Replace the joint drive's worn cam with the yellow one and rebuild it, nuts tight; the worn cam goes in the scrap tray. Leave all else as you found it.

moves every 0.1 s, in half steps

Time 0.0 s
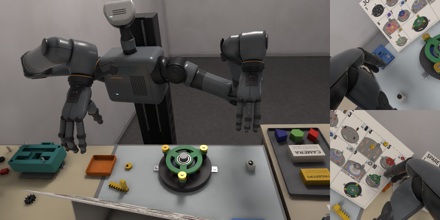C536 R436607372499600501476501403096t517487622i529606624m506607625r482607621e370581444 L550619395500600501524499597096t517513622i529394623m506393625r482393621e564645465

hold
R500494500 L500494500
R500482500e500482500 L500482500e500482500
R500466500e500464500 L500466500e499466501
R499452501e500454500 L499452501e500454500
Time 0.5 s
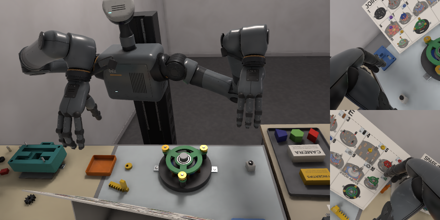C536 R436601371499600501476501403096t517487622i529606624m506607625r482607621e371577444 L550614395500600501524499597096t517513622i529394623m506393625r482393621e564641465

R499446501e501452501 L499446501e502448496
R500448500e501454501 L500448500e500452497
R500456500e500456500 L500454500e500456500
R500460500e500458500 L500458500e501458501
R500462500e500460500 L500462500e500462503
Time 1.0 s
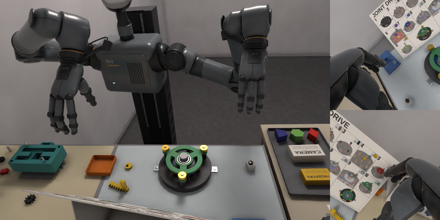C536 R436588371499600501476501403096t517487622i529606624m506607625r482607621e371564445 L550601395500600501524499597096t517513622i529394623m506393625r482393621e565628465

R499472501e496466498 L499472501e497470506
hold
R500498500
hold
hold
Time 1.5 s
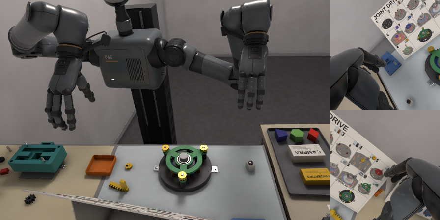C536 R436586371499600501476501403096t517487622i529606623m506607625r482607621e370560444 L550599395500600501524499597096t517513622i529394623m506393625r482393621e564625465

hold
B500500501
B501500507
B503500517
L501500499 B505500530
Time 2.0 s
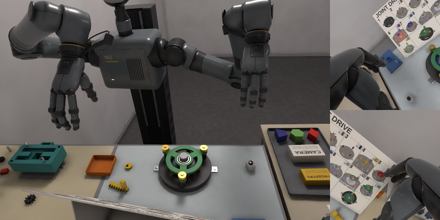C536 R440586371500600501479501402096t517487622i529606623m506607625r482607621e372560442 L553598397500600501521499598096t517513622i529394623m506393625r482393621e565625467

R504500499 L506502500 B507500541
B508500551
B510501559
R501500501 B511501566
L501498501 B512501571
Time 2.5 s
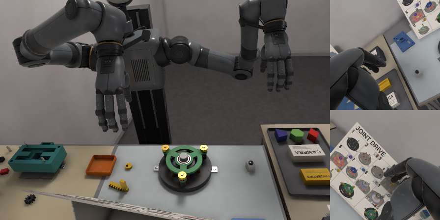C536 R470586367499600501500501400096t517487622i529606623m506607625r482607621e387560424 L575599417500600501500499600096t517513622i529394623m506393625r482393621e572625486

B513501575
B513501579
B513501580
R501498501 B514501580
B514501577
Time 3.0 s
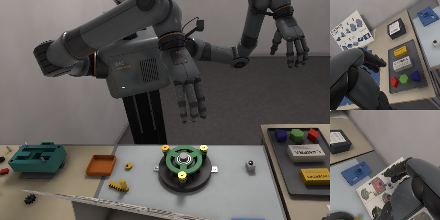C536 R512586372499600500529501404096t517487622i529606623m506607625r482607621e415560402 L598598450499600500471499596096t517513622i529394623m506393625r482393621e574625515

B512501572
B511501566
B510501560
B509501551
R497500500 L499500499 B507501541
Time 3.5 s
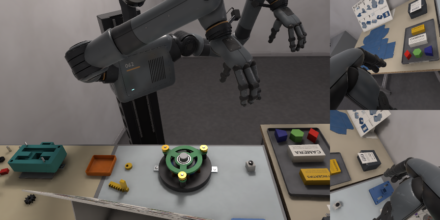C536 R542586384499600500550501413096t517487622i529606623m506607625r482607621e442560392 L608599480499600500450499587096t517513622i529394623m506393625r482393621e570625539

R496500498 L497500497 B505500530
B503500519
R496498498 B501500508
L497498497
hold
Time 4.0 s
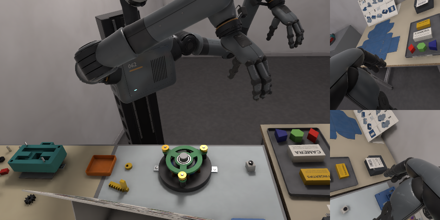C536 R548586388499600500554501416096t517487622i529606623m506607625r482607621e450560390 L609598486499600500446499584096t517513622i529394623m506393625r482393621e568625545

R499500499
hold
hold
R489518502500520500500
R476540506500542500500
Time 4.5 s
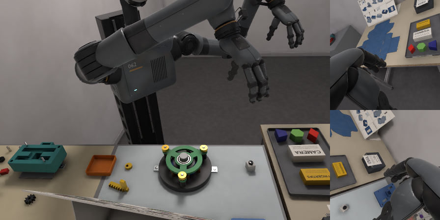C536 R546589388499600500545501411096t517487622i529606623m506607625r482607621e449560390 L609598486499600500446499584096t517513622i529394623m506393625r482393621e568625545

R461562511500564500500
R453576514501582499500e515500508
R448586515501590501500e520480522
R446588515501594501500e524464535
R444588513500596500500e528466539
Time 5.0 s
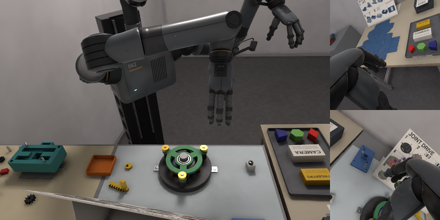C536 R532610391500600500469500405096t517487622i529606623m506607625r482607621e453557394 L609599486499600500446499584096t517513622i529394623m506393625r482393621e568625545

R446588512500596500500e530474538
R447584511501592501500e530484532
R452578509503588500500e525504515
R461564508503570500500e517510506
R473544506501548501500e511510500
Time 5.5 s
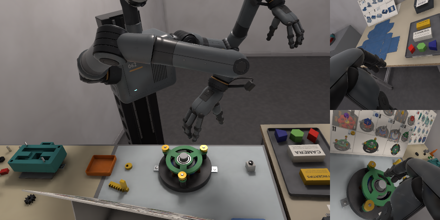C536 R520630394500600500412500452096t517487622i529606623m506607625r482607621e459554400 L609599486499600500446499584096t517513622i529394623m506393625r482393621e568625545

R484522504501526501500e504506499
Re501504499
hold
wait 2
Rr500499500
Rr502480501
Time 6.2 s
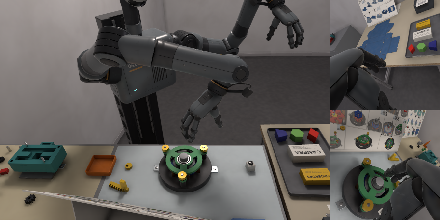C536 R518632394500600500409500459096t517487622i529606623m506607625r482607621e460555400 L609599486499600500446499584096t517513622i529394623m506393625r482393621e568625545

Rr504448488
Rr505438458
Rr503458448
Rr500486461
Rr500499484
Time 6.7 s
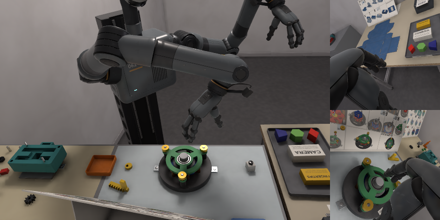C536 R518632394500600500409500458096t517487622i529606623m506607625r487540572e460555400 L609598486499600500446499584096t517513622i529394623m506393625r482393621e568625545

Rr500500495
R500500500500504500500t500503501i500498501m500497500
R500504500500530500500t500508502i499492501m500492500
R499510499500560500500t500512502i499489501m500488500
R497514497501584499500t500510501i499489500m500488500
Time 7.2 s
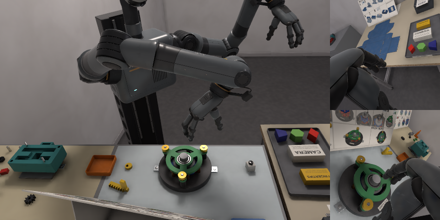C536 R518633394500600500402500480087t517495624i528598625m506599625r487540567e461559399 L609598486499600500446499584096t517513622i529394623m506393625r482393621e568625545

R497516497501598499500t500511500i499489500m500488500
R497516497501606499500t500509500i499488500m500488500
R497516497501606499500t500510500i499488500m500488500e473528468
R497516497501608499500t500511500i499489500m500488500e459518464
R497516497503606497500t500509500i500495500m500495500e445510461
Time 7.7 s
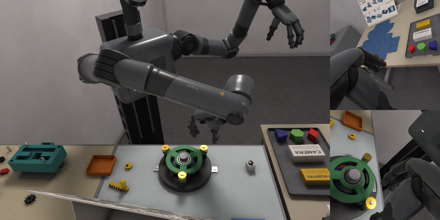C536 R518637394500600499427501569053t517510624i527580625m506580625r487540567e457567391 L609598486499600500446499584096t517513622i529394623m506393625r482393621e568625545

R497516497503606497500t500508500i500495500m500495500e429504462
R496514496503608497500t500507499i500494499m500494499r500500499e418496464
R497512497503608497500t500499500i500498500m500498500e411488471
R499508499503608497500t500502500i500499500m500499500e407480479
R497506500503606497500t499500500i500501500m500501500
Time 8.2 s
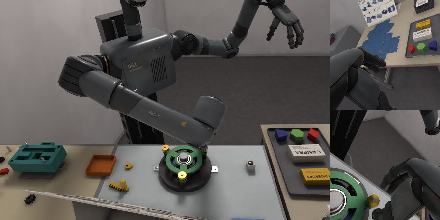C536 R518641393499600500519500598041t517517624i526574625m506575624r487540566e436566382 L609599486499600500446499584096t517513622i529394623m506393625r482393621e568625545

R497506500500606497500t500501500i500501500
R499506499500608497500
R499504499500604497500r500500501
R499504501500598497500
R500506503499588496500
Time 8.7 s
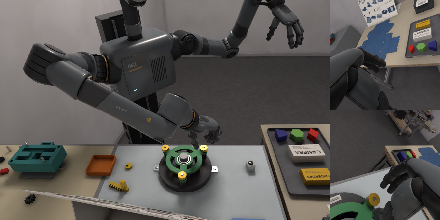C536 R517643393499600500592501540040t517518624i526575625m506575624r487540567e419555385 L609598486499600500446499584096t517513622i529394623m506393625r482393621e568625545

R500520503499554496500
R499532501499520499500
R499528499
hold
hold
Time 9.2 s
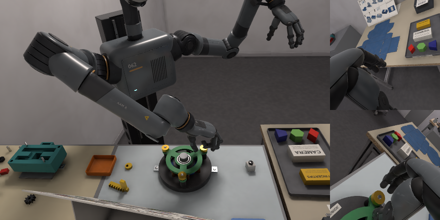C536 R518649393499600500599501516040t517518624i526575625m506575624r487540567e421551388 L609599486499600500446499584096t517513622i529394623m506393625r482393621e568625545

R500498503
hold
hold
R500502500500498500500t500506500i500495500m500495500
R500502500500496500500t500512500i499489500m500489500
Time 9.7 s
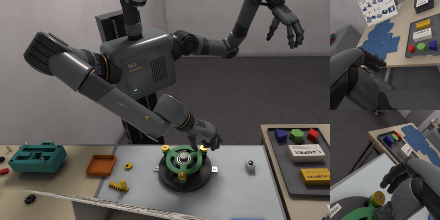C536 R518649394500600500599500516038t517519624i526574625m506574624r487540567e421551388 L609599486499600500446499584096t517513622i529394623m506393625r482393621e568625545

R500502500500496500500t500512500i499488500m500489500
R500502500500494500500t501510498i500495499m500496499r500500499
R497502500500486500500t502524491i499489496m500491496r500500497
R497502500500474500500t505537483i499482493m500485493
R500502500500458500500t505537482i498479492m500485493r500500497
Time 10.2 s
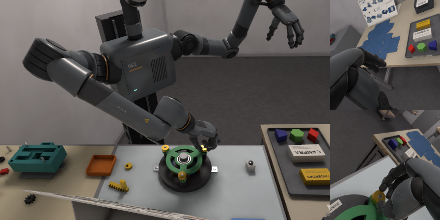C536 R517649393500600500596500528006t516538620i525565624m506557621r487540565e420555385 L609598486499600500446499584096t517513622i529394623m506393625r482393621e568625545

R501506501500440500500t505526487i499483494m500493497r500500497
R503508503500416503500t505522489i499487496m500500501r500500497e529552476
R500508503498400504500t505516493i499490497m500504502r500500497e554546482
R498508504497392503500t504508497i499493499m500506503r500500497e573542490
R498510504497390503500t504501499i500497499m500508503e586538499
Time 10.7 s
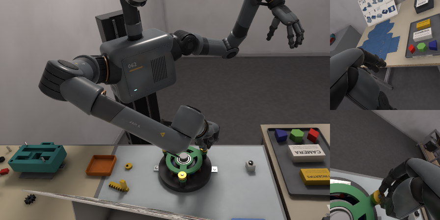C536 R518648393501600500548500587001t514541620i525563623m506555620r487540560e429568380 L609599486499600500446499584096t517513622i529394623m506393625r482393621e568625545

R496510504497388503500t503497501i500499500m500508503r500501497e596532509
R494510503497388503500t503495501i500501500m500506502e597526519
R494510503497388503500e592520529
R494510500497390503500t501501500i500499500m500499500r500501499
R496510498494390503500t501509497i500496499m500496498
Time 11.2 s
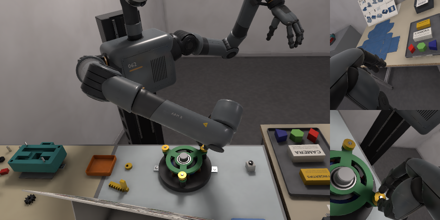C536 R518648394501600501451499587009t517537621i525562623m506563623r487541557e452574386 L609599486499600500446499584096t517513622i529394623m506393625r482393621e568625545

R499510499496388501500t503519492i499491497m500491496r500501500
R499510499496390501500r500501500
R500510497496390501500e537472537
R499510496496390501500t503518493i499492498m500492497e524462532
R499510496496388501500t503516493i499493498m500493497e510458526
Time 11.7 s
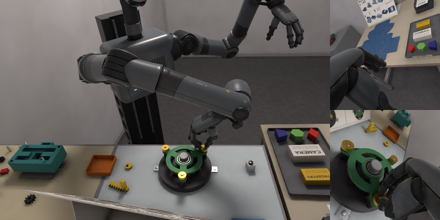C536 R517648394501600500400501504008t516537621i525561623m506562623r486543557e463568395 L609598486499600500446500584096t517513622i529394623m506393625r482393621e568625545

R502510496499388501500t503514495i500494499m500494498e496458520
R502510496499388501500t503512496i500496499m500495498e485456514
R502510496497390500500t503510496i500497499m500496498e473454506
R502510496497390500500t503508497m500497499e463456499
R503510494499390501500t502507498i500498500e452460492
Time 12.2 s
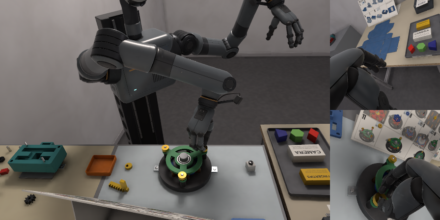C536 R517648394501600500445500417008t516537621i525561623m506562623r486543557e457555398 L608598486499600500446500584096t517513622i529394623m506393625r482393621e568625545

R503510494499390501500t503510496i500497499m500496498e442466488
R504510496499388501500t503513495i500495499m500495498e431474482
R504510496499388501500t503512496e423482476
R503510497500390500500t504513495m500494498e415492473
R503508497499392499500t504513495
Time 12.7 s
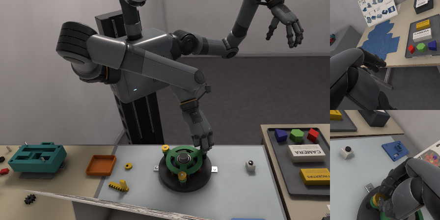C536 R517648394500600500542500409008t515537621i525560623m506562623r486543557e438548392 L608598486499600500446500584096t517513622i529394623m506393625r482393621e568625545

R503508497497400500500
R503510500499408501500t503511496i500497499m500496498e437514482
R504508499500430500500t503510497e459510489
R504508499499464499500t503509497i500498499m500497498e480506494
Re497504497
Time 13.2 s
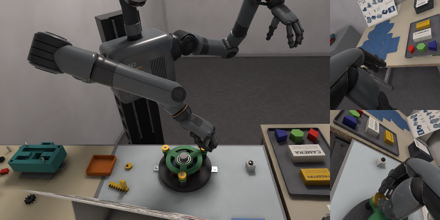C536 R517648394500600500590500457008t516536621i525560623m506561623r486543557e423551388 L608598486499600500446500584096t517513622i529394623m506393625r482393621e568625545

Rt502508497m500498499
Rt502510496i500497499m500497498
Rt502509497i500498499m500498499
R503506500501500499500t502500500i500504501m500503501r500499503
R503506500501502499500t501489502i501510502m500509502r500499505
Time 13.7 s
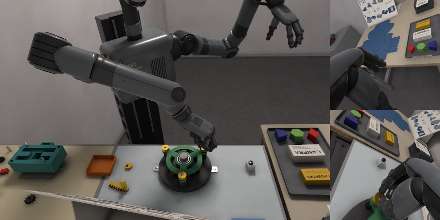C536 R517648394500600500590500457008t516536621i525561623m506562622r486542557e423551388 L608598486499600500446499584096t517513622i529394623m506393625r482393621e568625545

R503506500500506500500t501484503i501512502m500511502r500497507
R501506501500514500500t501483503i501510501r500498507
R498508504501526501500t501482503r500499505
R497508506503546500500t501483502i500501500
R500502503501576499500t501493500e563480524
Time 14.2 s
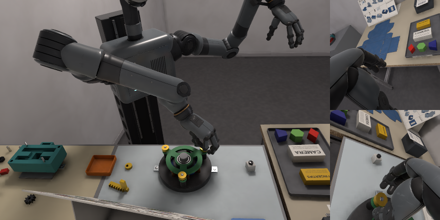C536 R517649394500600501579501439039t517517624i526574624m506573624r487540566e427550389 L609598486499600500446499584096t517513622i529394623m506393625r482393621e568625545

R501500501500596500500t500502500
R504500502500606500500t500505500
R503500500500606500500
R500500500500604500500e584514529
R499502501501606501500
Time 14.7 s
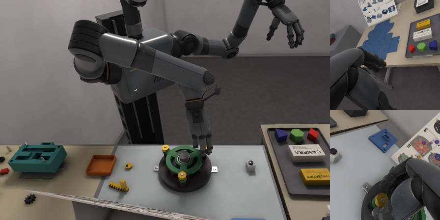C536 R518649393501600500497500400036t517520624i526573624m506573624r487540567e448549396 L609598486499600500446499584096t517513622i529394623m506393625r482393621e568625545

R500500500501606501500
R501500501501606501500
R500502500501606501500
R499502499503606500500e538544500
R499502499501604499500
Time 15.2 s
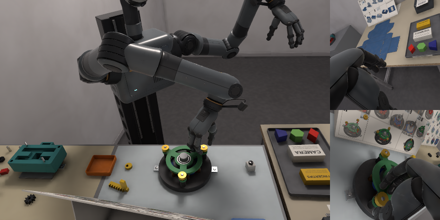C536 R518649394500600500415500448036t517520624i526573624m506573624r487540567e462560399 L609598486499600500446499584096t517513622i529394623m506393625r482393621e568625545

R500500500501604499500
R499502499501604499500
R500502497503604500500
R500502497503604500500e480532472
R499500499501604499500
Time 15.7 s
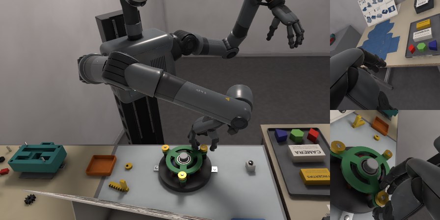C536 R518649394500600500409500542036t517520624i526573624m506573624r487540567e462571393 L609599486499600500446499584096t517513622i529394623m506393625r482393621e568625545

R499500499501606499500
R499500499501606499500
R497500497501604499500e428490466
R499498499502604496500
R499498499502604496500
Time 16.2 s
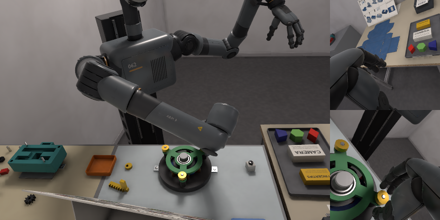C536 R518649393499600500484500599036t517520624i526573624m506573624r487540567e446571383 L609599486499600500446499584096t517513622i529394623m506393625r482393621e568625545

R499498499502604496500
R499500499500606497500e410468491
R499498499500606497500
R497498500502606496500
R499498501502604496500
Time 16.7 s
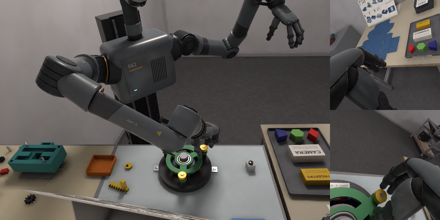C536 R518649393499600500574501568036t517520624i526573625m506573624r487540567e424563381 L609598486499600500446499584096t517513622i529394623m506393625r482393621e568625545

R500496503500604497500
R500496503497584497500
R500496503497542497500
hold
R499500499
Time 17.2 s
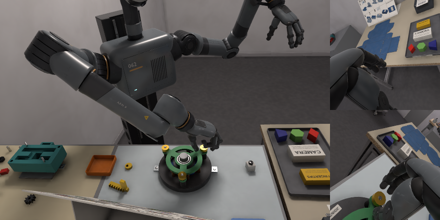C536 R518649394500600500599500515036t517520624i526573625m506573624r487540567e421551388 L609599486499600500446499584096t517513622i529394623m506393625r482393621e568625545

hold
hold
hold
R500498503
hold
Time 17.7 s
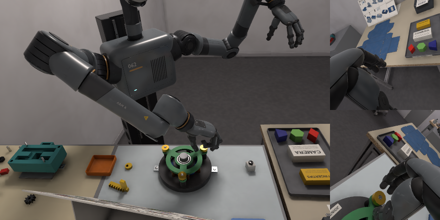C536 R518649394500600500599500516036t517520624i526573624m506573624r487540567e421551388 L609599486499600500446499584096t517513622i529394623m506393625r482393621e568625545

R500500500
hold
hold
R500500503t500503500i500498500m500498500
R500502503500498500500t500506500i499493500m500493500
R499502501500496500500m500495500
